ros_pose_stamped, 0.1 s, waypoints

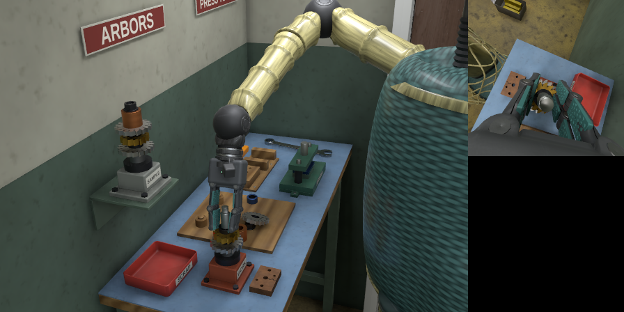R 429 262 165, -22 36 -91, 85 52 -1, 33. Camera -290 872 774, 67 -61 -42, -68 -73 -3
pose: {position: {x: 0.4289, y: 0.2624, z: 0.1650}, orientation: {x: -0.478, y: -0.852, z: -0.103, w: 0.189}}
gripper: {position: 0.0328}

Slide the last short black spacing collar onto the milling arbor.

pose: {position: {x: 0.4290, y: 0.2621, z: 0.1616}, orientation: {x: -0.478, y: -0.852, z: -0.103, w: 0.189}}
gripper: {position: 0.0290}
